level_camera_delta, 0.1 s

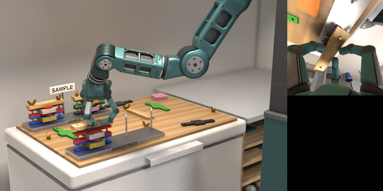R -152 517 1459, 2 100 -5, 61 -5 -79, 33, tips 0 -34 138, 17 10 133, -17 10 133. Base. Camera 618, 0 27 96, 100 1 0

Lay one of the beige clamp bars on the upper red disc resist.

R500506500500500500485t500511495i497498498m503498498 B500500500
